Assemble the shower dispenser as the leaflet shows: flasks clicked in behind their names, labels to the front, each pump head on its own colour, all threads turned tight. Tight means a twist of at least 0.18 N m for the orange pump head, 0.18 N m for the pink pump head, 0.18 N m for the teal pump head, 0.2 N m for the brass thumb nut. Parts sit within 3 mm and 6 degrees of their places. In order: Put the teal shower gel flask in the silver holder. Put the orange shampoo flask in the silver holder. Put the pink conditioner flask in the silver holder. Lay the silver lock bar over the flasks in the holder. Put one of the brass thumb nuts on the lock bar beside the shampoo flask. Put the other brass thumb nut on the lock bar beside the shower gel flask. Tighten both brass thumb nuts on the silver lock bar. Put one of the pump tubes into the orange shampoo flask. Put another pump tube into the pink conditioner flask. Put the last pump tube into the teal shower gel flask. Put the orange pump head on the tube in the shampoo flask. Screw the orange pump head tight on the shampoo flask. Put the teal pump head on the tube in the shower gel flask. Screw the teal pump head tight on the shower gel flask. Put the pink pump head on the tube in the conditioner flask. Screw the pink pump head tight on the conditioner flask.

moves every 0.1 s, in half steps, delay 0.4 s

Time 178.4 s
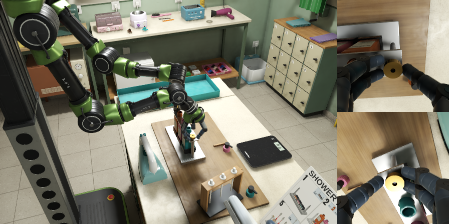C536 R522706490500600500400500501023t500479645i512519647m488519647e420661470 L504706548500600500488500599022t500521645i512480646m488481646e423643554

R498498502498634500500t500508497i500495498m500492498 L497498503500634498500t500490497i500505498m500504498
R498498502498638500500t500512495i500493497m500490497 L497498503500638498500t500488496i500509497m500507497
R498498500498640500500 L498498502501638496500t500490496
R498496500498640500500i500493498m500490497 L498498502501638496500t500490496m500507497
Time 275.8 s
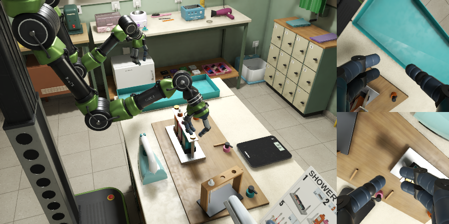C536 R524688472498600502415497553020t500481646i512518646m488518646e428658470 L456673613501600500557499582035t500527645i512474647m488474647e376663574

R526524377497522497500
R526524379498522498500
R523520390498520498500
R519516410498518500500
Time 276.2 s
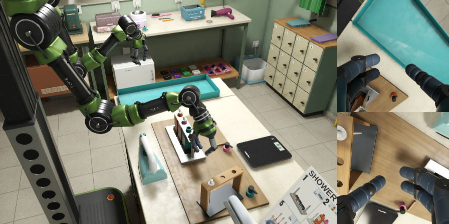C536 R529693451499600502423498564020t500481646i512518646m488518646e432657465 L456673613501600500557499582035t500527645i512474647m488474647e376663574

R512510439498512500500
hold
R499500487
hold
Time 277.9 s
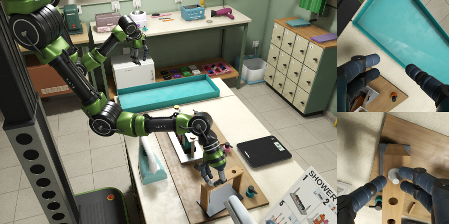C536 R535704426500600500436500577018t500482645i512516646m488517646e439653456 L456673613501600500557499582035t500527645i512474647m488474647e376663574

hold
Rt500504500i500495500m500496500
Rt500504500i500495500m500496500
Rt500504500i500495500m500496500
Rt500504500i500495500m500496500
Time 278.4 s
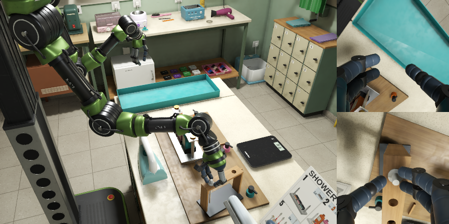C536 R535705425500600500436500577014t500484645i512515647m488516646e439654456 L456673613501600500557499582035t500527645i512474647m488474647e376663574

Rt500505500i500495500m500496500
Rt500505500i500496500m500496500
Rt500499500m500495500
Rm500495500
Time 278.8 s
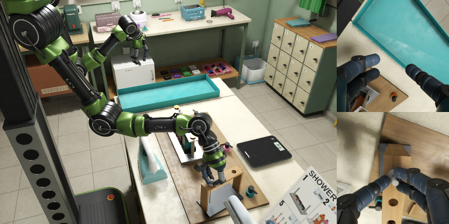C536 R535704425500600500436500577004t500488645i512509647m488511646e439654456 L456673613501600500557499582035t500527645i512474647m488474647e376663574

Rt500504499i500497499m500498499
hold
R498482500t500505499
R498454500
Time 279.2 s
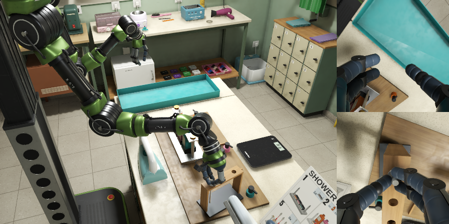C536 R535704425500600500436500577000t500490646i512506647m488508647e439654456 L456673613501600500557499582035t500527645i512474647m488474647e376663574

R498418500
R498388502i500498499
R498370502
R498362502
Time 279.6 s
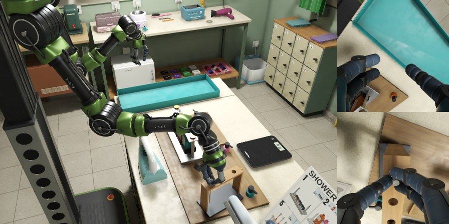C536 R535703425500600500436500577000t500492646i512505647m488509647e439654456 L456673613500600500557499582035t500527645i512474647m488474647e376663574

R498360502
R497358503
R493362515500496500500
R488370536500492500500
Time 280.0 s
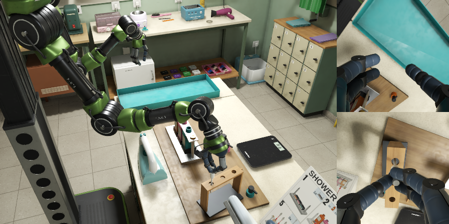C536 R535685425501600500436501577000t500492646i512505647m488509647e441652456 L456673613501600500557499582035t500527645i512474647m488474647e376663574

R480400567500484502500
R475438599500478502500
R470480620502472502500
R468512630502470500500
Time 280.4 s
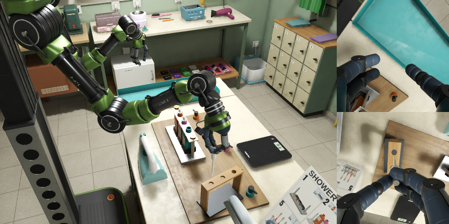C536 R535662427501600499435501576000t500492646i512505647m488509647e448648455 L456673613500600500557499582035t500527645i512474647m488474647e376663574

R468528632502470500500
R468536632500470500500
R468538630500470500500
R468540630500470500500
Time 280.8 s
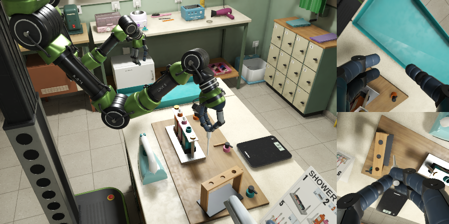C536 R531652443501600499426501567000t500492646i512505647m488509647e450648460 L456673613500600500557499582035t500527645i512474647m488474647e376663574

R468540630502470500500
R468540632502472502500
R468538630502472500500
R469538628502470500500
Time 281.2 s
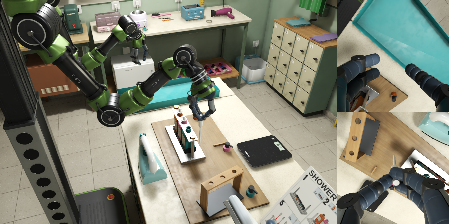C536 R527658465501600499415501553000t500492646i512505647m488509647e442652468 L456673613500600500557499582035t500527645i512474647m488474647e376663574

R472534615502474500500
R476530595502478500500
R483520566500484500500
hold
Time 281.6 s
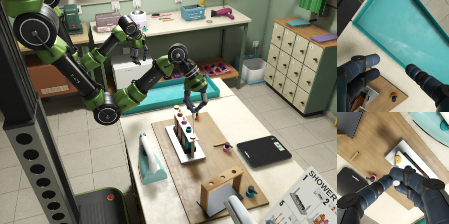C536 R522665488500600499407501537000t500492646i512505647m488509647e435655474 L456673613500600500557499582035t500527645i512474647m488474647e376663574

hold
R498498502502500500500
hold
hold
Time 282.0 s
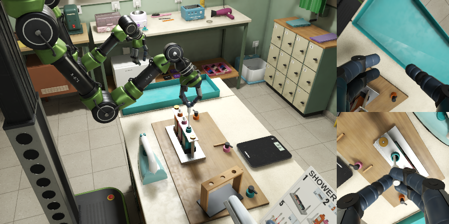C536 R518670503500600499403500526000t500492646i512505647m488509647e431656479 L456673613501600500557499582035t500527645i512474647m488474647e376663574

hold
hold
R498500498
hold
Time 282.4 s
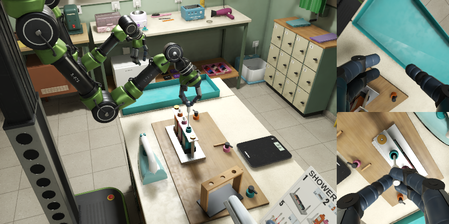C536 R518670504500600500403500525000t500492646i512505647m488509647e431656479 L456673613501600500557499582035t500527645i512474647m488474647e376663574

R499500496
R498498498
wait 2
R498520500502500498500
R500546500
R498578500
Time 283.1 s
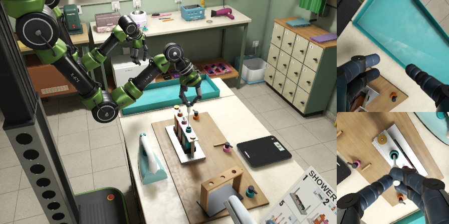C536 R518670504500600500403500525000t500492646i512505647m488509647e431656479 L456673613501600500557499582035t500527645i512474647m488474647e376663574

R498594500
R498596500
R498588500
R498576500
R496566499
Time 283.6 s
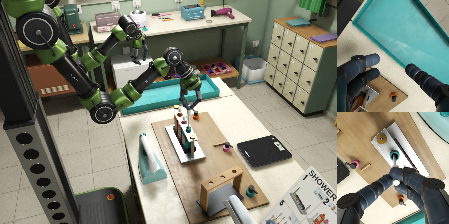C536 R519677504500600501403500525000t500492646i512505647m488509647e429657478 L456673613501600500557499582035t500527645i512474647m488474647e376663574

R496556499
R498548500
R498532498
hold
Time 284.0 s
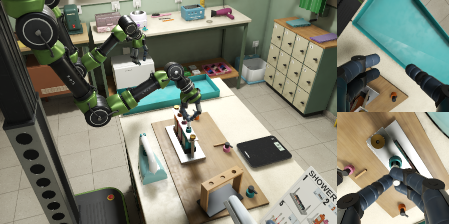C536 R519692504500600501403500525000t500492646i512505647m488509647e424659476 L456673613501600500557499582035t500527645i512474647m488474647e376663574

hold
hold
R498502500 Lt500505500i500496500m500496500
Rt500499499i500502499m500500499 Lt500506500i500494500m500494500
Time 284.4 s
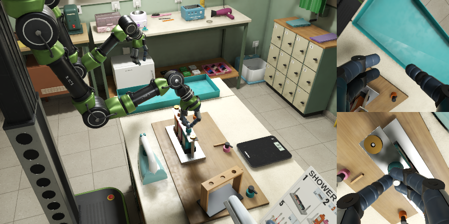C536 R519701504500600501403500525000t500492646i512505647m488509647e423660475 L456673613501600500557499582035t500527645i512474647m488474647e376663574

Rt500493500i500509500m500505500 Li500495500
Rt500489500i500513500m500509500 Lt500503500
Ri500513501m500509500
R496500499i500511501m500508501
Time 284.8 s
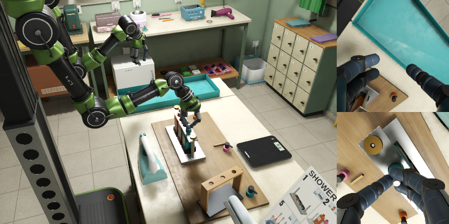C536 R519701504500600501403500525000t500492646i512504646m488509647e422660475 L456673613501600500557499582039t500529645i512472647m488472647e376663574

Ri500508501m500507501
Ri500507501
R498496500i500504501 L501500496
R498474500i500498500m500499500 L519506488500506500500
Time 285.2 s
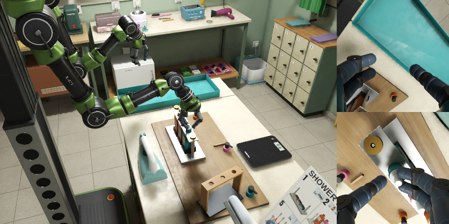C536 R519701504500600501403500525016t500482645i512515646m488516646e422660475 L456673613501600500557499582047t500533645i512468647m488468647e376663574

R497448497 L543512475500514500500
R491418488500502500500m500497500 L571520461500522500500
R482400473500504500500i500498500 L589524451500526500500
R465396455500508500500m500499500 L601528443500530500500
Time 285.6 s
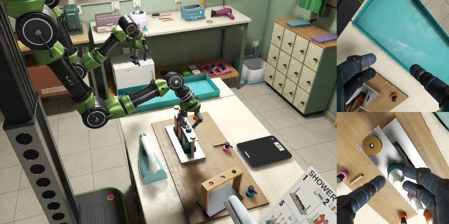C536 R518701504500600501403500525023t500481645i512522647m488521647e422660475 L456673613501600500557499582047t500533645i512468647m488468647e376663574

R452402440500510500500 L607530438498532500500
R442408429500510502500 L607530438498534500500
R441410425498512502500 L608530439498534498500
R439412425498512502500 L608530439500534498500
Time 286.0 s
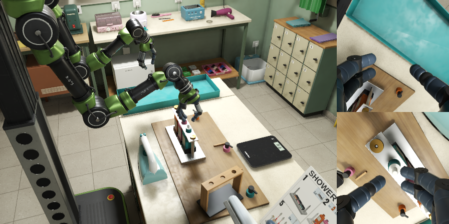C536 R517688502501600501404500527020t500481645i512519647m488518647e423659475 L468676606500600500567500574047t500533645i512468647m488468647e382662575

R439414425498512502500 L608530439500532498500
R441414425500512502500 L608530439498532498500
R443416427500512502500 L608530441498532498500
R451428437498510502500 L608530441498534498500
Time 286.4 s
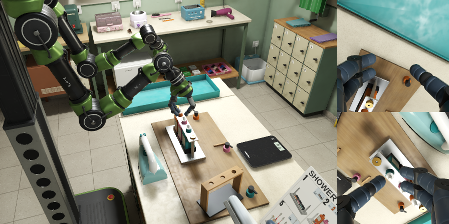C536 R508672490501600501405501533020t500481645i512518647m488518647e420660473 L487682596499600500580501560047t500533645i512468647m488468647e393659575

R460444452498508502500 L608530441498534498500
R474464469 L606530440498532498500
L603528444498530498500
L587524452500526498500
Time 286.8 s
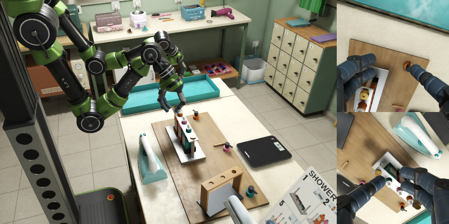C536 R498658478501600501408500539020t500481645i512518647m488518647e419661470 L506687586499600500590501543047t500533645i512468647m488468647e405655573

L568518464500522498500
L540510478
hold
L502500498498502498500
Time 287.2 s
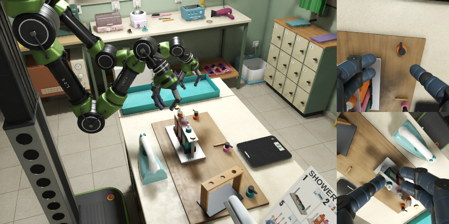C536 R494652473500600500409500541020t500481645i512518647m488518647e421660469 L524693576499600500597501526047t500533645i512468647m488468647e419647571

L498498502
hold
hold
hold
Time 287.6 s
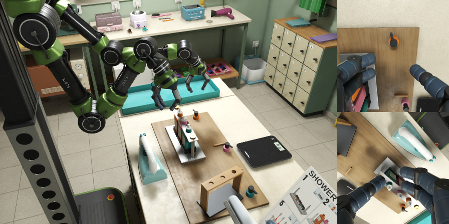C536 R495652473500600500409500541020t500481645i512518647m488518647e421660469 L531695572499600500598501518047t500533645i512468647m488468647e427641570

hold
R498498502 L498498502
L498498502
hold
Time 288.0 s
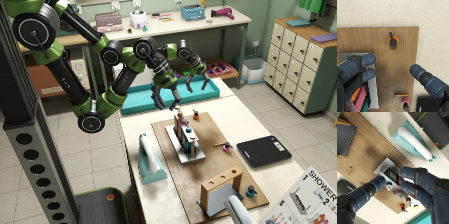C536 R494652473500600500409500541020t500481645i512518647m488518647e421660469 L531695572500600500598500518047t500533645i512468647m488468647e427641570

hold
R498502502 L498502500
R498512502e502512500 L498512500e504510501
R498528502e502528500 L498526500e504526501
R498544502e502544500 L498542502e504542501
R498558500e496552499 L498556502e504548501
R498562500e492554498 L498562502e504550501
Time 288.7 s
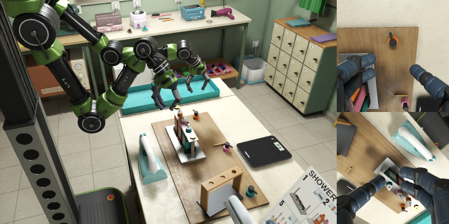C536 R495653473500600500409500541020t500481645i512518647m488518647e421660469 L531695572500600500598500518047t500533645i512468647m488468647e427641570

R498558500e494554499 L498560500e504550501
R496554501e500552500 L498554500e504550501
R496550501e502552500 L498550500e504550501
R496550501e504552501 L498548502e504550501
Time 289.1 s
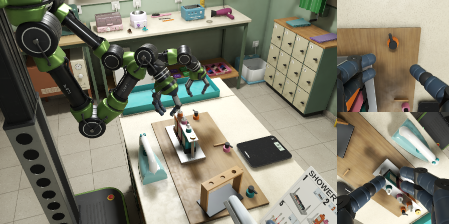C536 R495661473500600500409500541020t500481645i512518647m488518647e421667469 L531703572500600500598500518047t500533645i512468647m488468647e427647570

R498550502e504552501 L498550502e502550500
R498550502e504552501 L498550502e502550500
R498552502e502552500 L496552499e502550500
R498550500e502552500 L496550499e502550500
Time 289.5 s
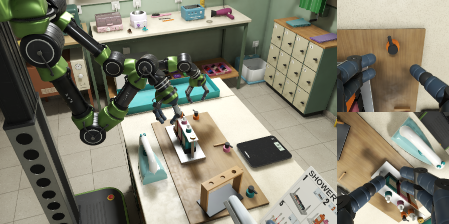C536 R494670473500600500409500541020t500481645i512518647m488518647e420676469 L531713572500600500598500518047t500533645i512468647m488468647e427655570

R498546500e506550501 L496546499e502550500
R498534500e514548503 L498534502e504548501
R498520502e514532503 L498520502e504532501
hold
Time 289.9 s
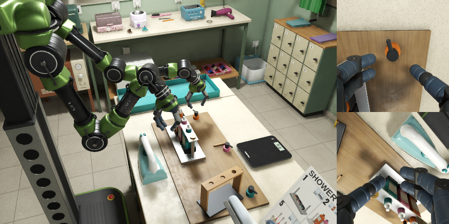C536 R495679473500600500409500541020t500481645i512518647m488518647e420685469 L531722572500600500598500518047t500533645i512468647m488468647e427664570

hold
hold
L498516500
L498536500
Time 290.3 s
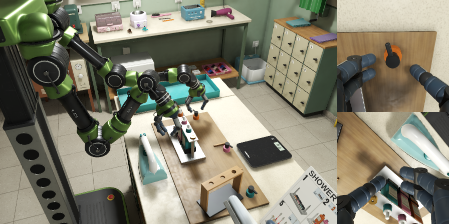C536 R495685473500600500409500541020t500481645i512518647m488518647e421693469 L531727572500600500598500518047t500533645i512468647m488468647e427673570

L500550500
L500554500
L500552500
L498548500
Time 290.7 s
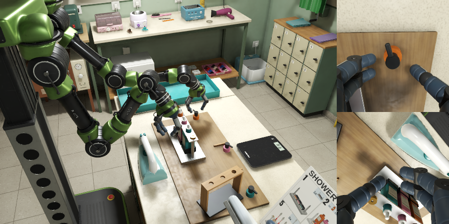C536 R495685473500600500409500541020t500481645i512518647m488518647e421693469 L531729572500600500598500518047t500533645i512468647m488468647e427673570

R496498499 L498532500
hold
L498504502
hold
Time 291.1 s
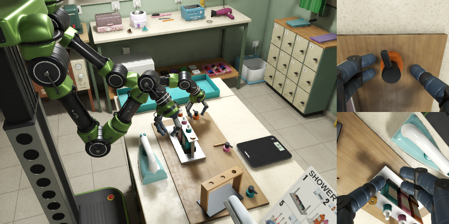C536 R495685473500600500409500541020t500481645i512518647m488518647e421693469 L532738572499600500598501518047t500533645i512468647m488468647e428672570

hold
Lt500496500i500504500m500504500
Lt500495500i500505500m500505500
Li500505500
Lt500495500i500505500m500505500
Lt500495500i500505500m500505500
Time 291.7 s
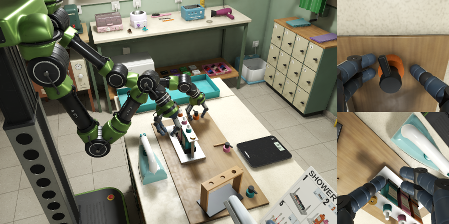C536 R494685473500600500409500541020t500481645i512518647m488518647e421693469 L532741572500600500598500518047t500533645i512468647m488468647e429672570

Lt500495500i500505500m500505500
Lt500495500i500505500m500505500
Lt500495500i500505500m500505500
Lt500495500i500505500m500505500
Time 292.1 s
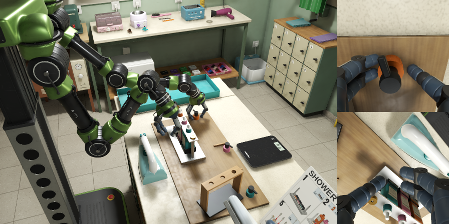C536 R495685473500600500409500541020t500481645i512518647m488518647e421693469 L532741572500600500598500518037t500528646i512474647m488473647e429672570

Lt500494500i500505500m500505500
Lt500497499i500501499m500501499
Lt500494498i500503499m500503499
L496502499500496500500
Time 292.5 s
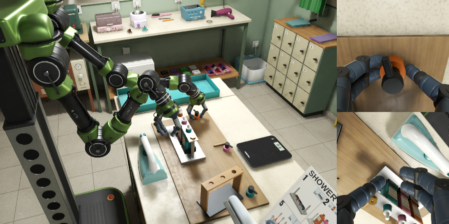C536 R495685473500600500409500541020t500481645i512518647m488518647e421693469 L532741572500600500598500518028t500525646i512480647m488479647e429672570

L496502501500468500500t500494498i500504499m500504499
L496502501500438500500
L496502501500414500500
L496500499500404500500
L498500502500400500500
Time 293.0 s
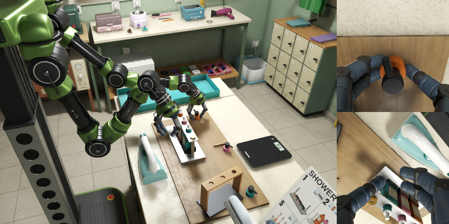C536 R495685473500600500409500541020t500481645i512518647m488518647e421693469 L532741572500600500598500519026t500524646i512480647m488479647e429672570

L498500502502404498500
L497500503502430498500
hold
hold
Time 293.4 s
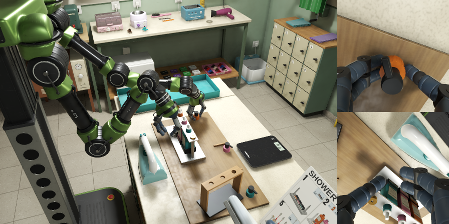C536 R494685473500600500409500541020t500481645i512518647m488518647e421693469 L532741572500600499583501557026t500523645i512481647m488480647e432669567

hold
L498500502
hold
L498498502500500500500
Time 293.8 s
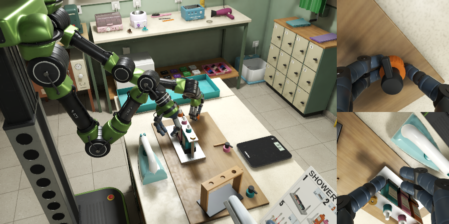C536 R495685473500600500409500541020t500481645i512518647m488518647e421693469 L532741572501600500551500586026t500523645i512481646m488479647e439660564

hold
hold
hold
hold
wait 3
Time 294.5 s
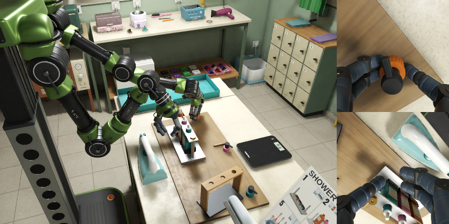C536 R495685473500600500409500541020t500481645i512518647m488518647e421693469 L532741572500600500550500586026t500523645i512481647m488479647e440660564

Lt500497499i500503499m500504499
Lt500499500i500501500m500501500
Lt500501500i500499500m500499500
Lt500502500i500497500m500497500
Lt500503500i500496500m500496500
Lt500505500i500494500m500494500
Lt500515500i500483500m500484500
Lt500524499i500473499m500475499
Li500473499m500475499
Lt500507500i500479498m500480498
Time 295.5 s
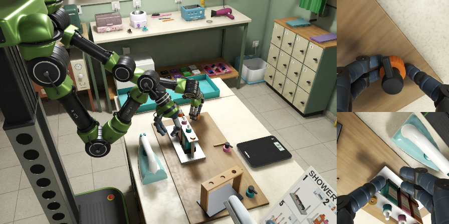C536 R495685473500600500409500541020t500481645i512518647m488518647e421693469 L532741572500600500550500587029t500525645i512479646m488478646e440660564

Lt500499501i500492499m500497500
Lt500496501i500505501m500505501
Li500509501m500508501
Li500508501
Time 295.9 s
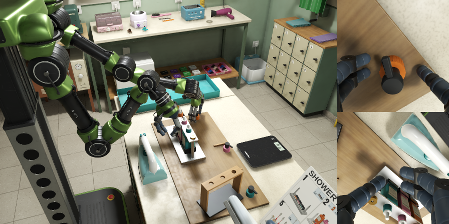C536 R495685473500600500409500541020t500481645i512518647m488518647e421693469 L532741572500600500550500587072t500546645i512456646m488456646e440660564

hold
hold
L496498501500506500500
L496498501500534500500
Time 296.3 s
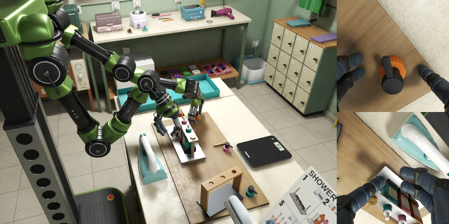C536 R495685473500600500409500541020t500481645i512518647m488518647e421693469 L532741572500600500550500587074t500544646i512452646m488454646e440660564

L496500499500564500500
L498500500500588500500
L498500500500596500500
L498500502500598498500
